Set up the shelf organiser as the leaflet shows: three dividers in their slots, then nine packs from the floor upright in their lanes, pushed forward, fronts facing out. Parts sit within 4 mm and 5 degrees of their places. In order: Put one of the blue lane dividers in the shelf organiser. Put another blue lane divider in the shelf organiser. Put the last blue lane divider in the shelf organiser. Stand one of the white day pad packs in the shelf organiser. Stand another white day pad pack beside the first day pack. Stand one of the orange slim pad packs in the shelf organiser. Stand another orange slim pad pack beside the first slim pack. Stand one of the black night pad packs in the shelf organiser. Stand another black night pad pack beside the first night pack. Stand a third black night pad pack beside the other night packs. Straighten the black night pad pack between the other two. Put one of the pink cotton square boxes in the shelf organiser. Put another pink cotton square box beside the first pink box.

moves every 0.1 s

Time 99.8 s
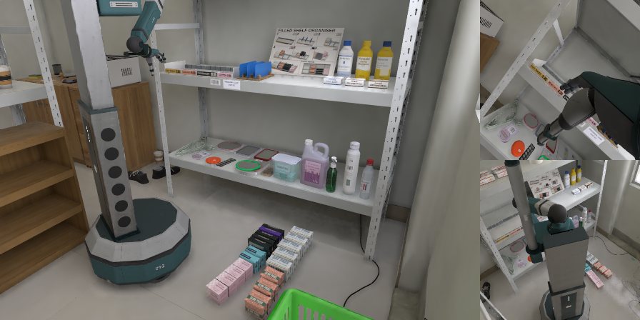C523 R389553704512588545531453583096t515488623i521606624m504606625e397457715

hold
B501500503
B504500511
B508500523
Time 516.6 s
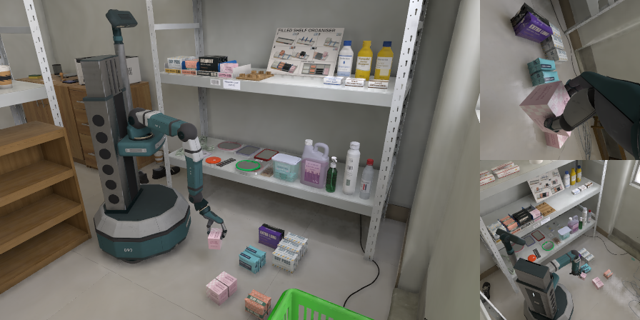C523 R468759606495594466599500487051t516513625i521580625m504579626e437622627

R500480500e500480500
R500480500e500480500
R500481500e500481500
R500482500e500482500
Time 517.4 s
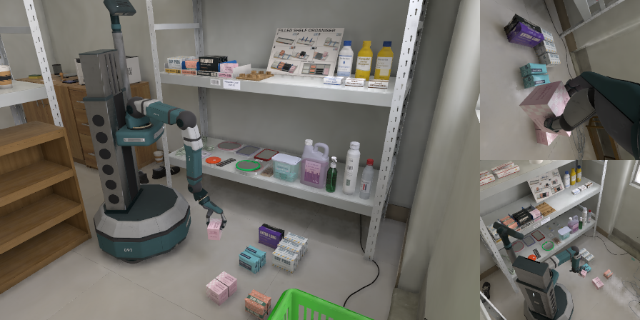C523 R468744606495594466599500487051t516513625i521580625m504579626e437606627

R500482500e500482500
R500481500e500481500
R500481500e500481500
R500482500e500482500
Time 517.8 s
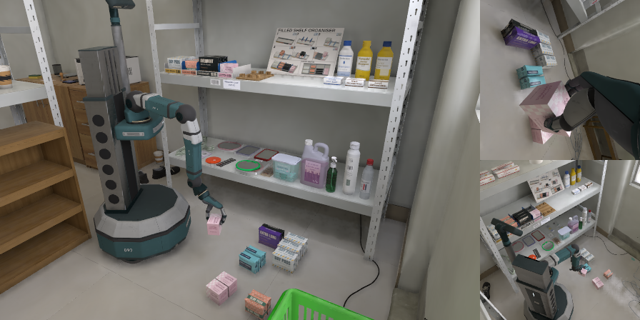C523 R468736606495594466599500487051t516513625i521580625m504579626e437598627

R500483500e500483500
R500483500e500483500
R500483500e500483500
R500483500e500483500
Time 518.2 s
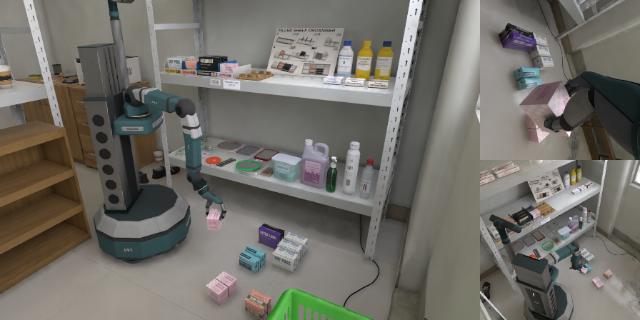C523 R468729606495594466599500487051t516513625i521580625m504579626e437591627

R500484500e500484500
R500484500e500484500
R500484500e500484500
R500484500e500484500
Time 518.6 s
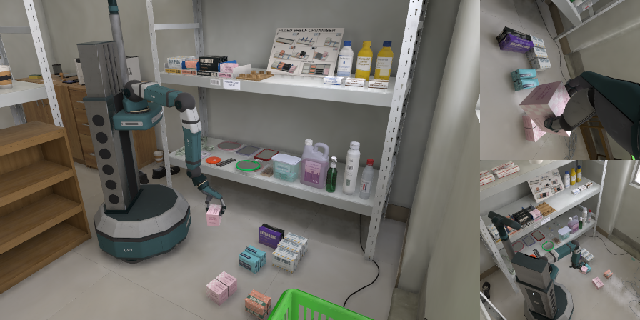C523 R468722606495594466599500487051t516513625i521580625m504579626e437584627

R500485500e499485500
R500484500e500485500
R500485500e499485500
R500488500e499487500
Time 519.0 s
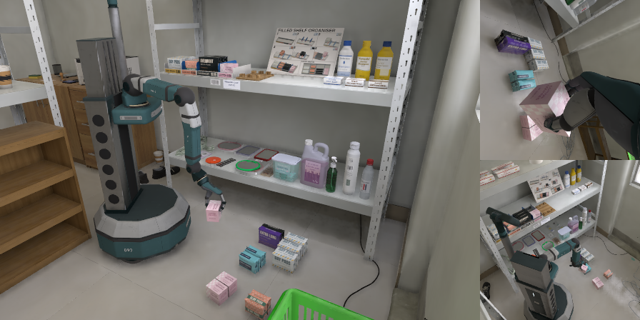C523 R468716606495594466599500487051t516513625i521580625m504579626e437578627

R500492500
R500496500
R500498500
hold
hold
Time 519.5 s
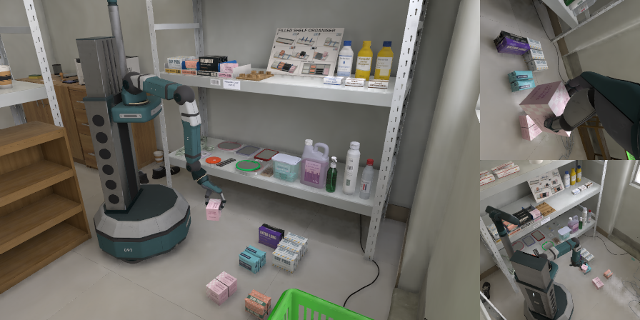C523 R468715606495594466599500487051t516513625i521580625m504579626e437576627

R500491500
R500480500
R501463499
R502449499499500499500
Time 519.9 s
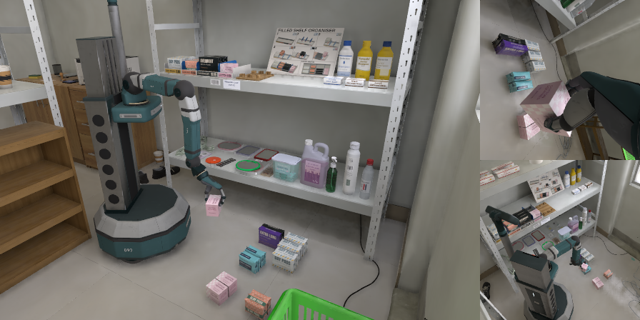C523 R468706606496594466599500487052t516513625i521580625m504579626e437567626

R503438498499500498500
R503433498499500498500
R504431498499500498500
R504432500498500497500
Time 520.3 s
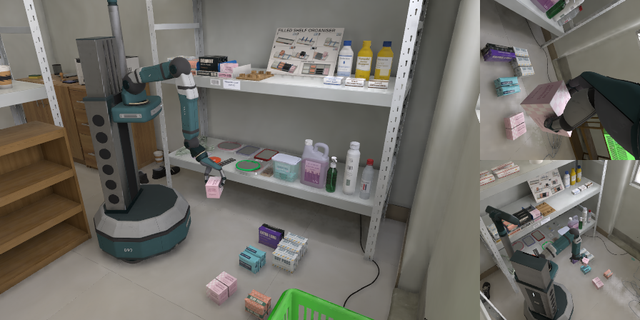C523 R469679605499593464599496487052t516513625i521580625m504579626e433542629

R505432504498499497500
R506433508498498497500
R507434513498497497500
R507435518499496497500
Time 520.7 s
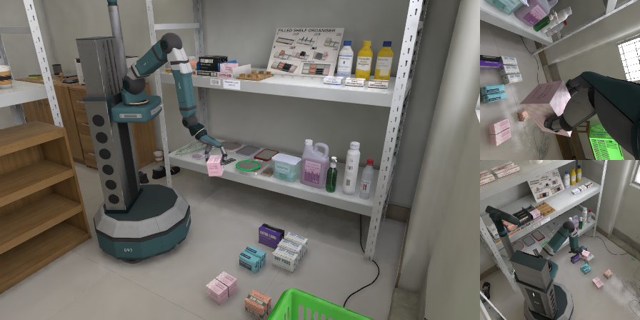C523 R472650609505592461599491491052t516513625i521580625m504579626e423517638

R508437523499495498500
R508438527500494498500
R509439529500493499500
R509439531500493500500
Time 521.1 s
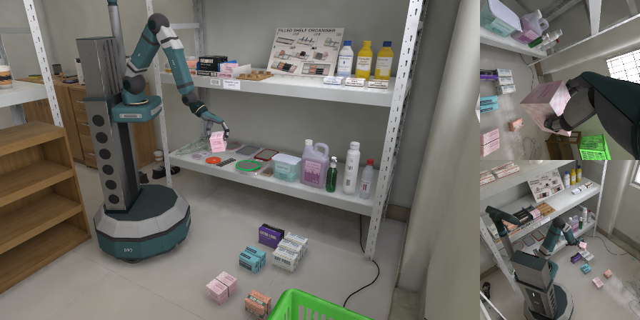C523 R475623619511591461599488499052t516513625i521580625m504579626e407497652

R509440533501493500500
R510440534501492500500
R510441536501492500500
R510442537501491500500
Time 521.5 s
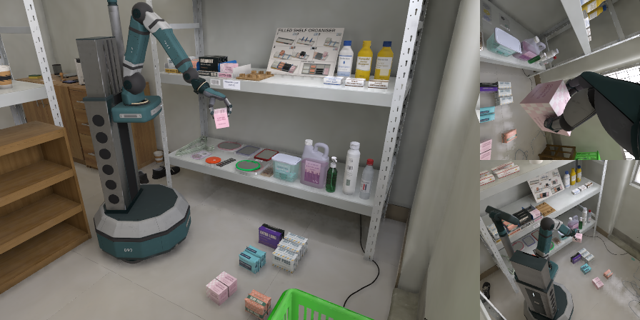C523 R479598633515592463599487510052t516513625i521580625m504579626e386486665

R511443538501491500500
R511443540501491500500
R511444542501490500500
R510446545501490500500
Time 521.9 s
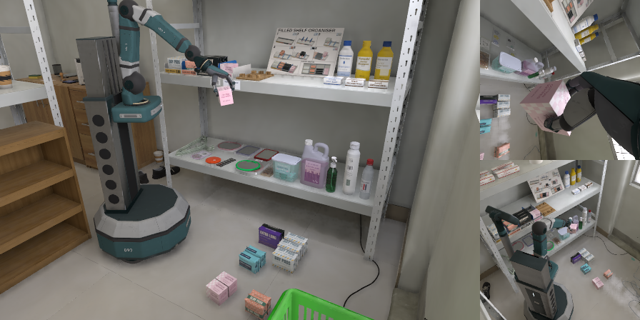C523 R483574650520592466596487523052t516513625i521580625m504579626e370483671

R510449548501489500500
R511451550501489499500
R511454553501488499500
R510458556501487499500
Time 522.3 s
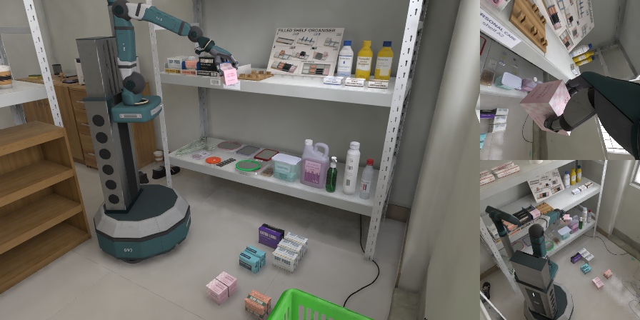C523 R487553669526592470591486538052t516513625i521580625m504579626e363483672

R510462559501487499500
R509467562501487498500
R509474566501486498500
R508479569501486498500
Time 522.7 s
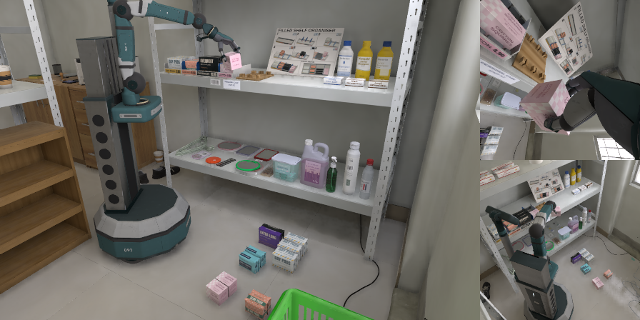C523 R490539694533591476582484555052t516513625i521580625m504579626e365483672

R508485570502487499500
R507490571502487499500
R507495572501487499500
R506499573501487499500
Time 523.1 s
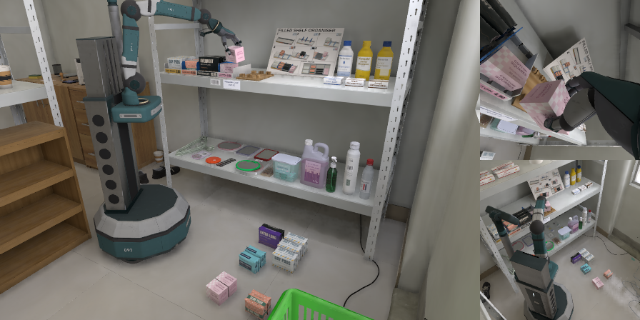C523 R494534722538591484570483569052t516513625i521580625m504579626e374484675

R506501573501488499500
R505502573501488499500
R505503569501489499500
R504503562502491499500
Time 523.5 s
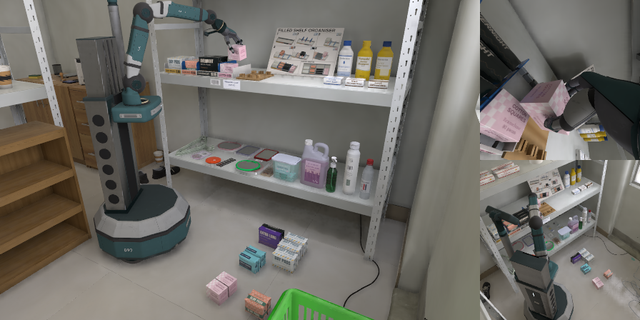C523 R496535751541591491557482580052t516513625i521580625m504579626e385487684

R503503547502494499500
R502502531501496499500
R500501517
hold
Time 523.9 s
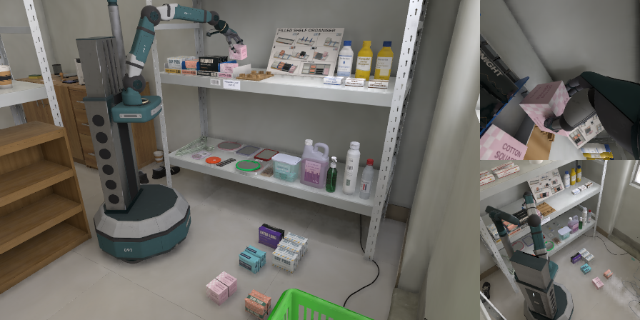C523 R497536765542591495552481583052t516513625i521580625m504579626e391490690

hold
hold
R500500501500500500500
hold
hold
